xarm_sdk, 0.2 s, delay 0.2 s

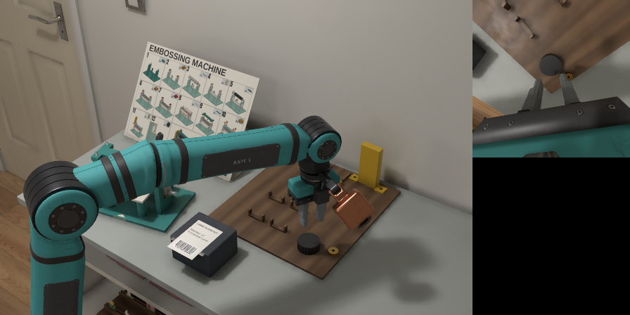R 498 -491 107, 0 1 -100, 66 -75 -1, 33. Base. Camera -660 -690 1117, 77 26 -58, 29 -96 -3
arm.set_servo_cartesian([498.1, -490.6, 107.0, -179.4, -0.4, 41.2])
arm.set_gripper_position(254)
base.move(0.0, 0.0, 0.0)

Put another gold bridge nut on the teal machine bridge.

arm.set_servo_cartesian([493.3, -546.4, 47.7, -179.7, 0.0, 48.8])
base.move(0.1, 0.0, 0.0)
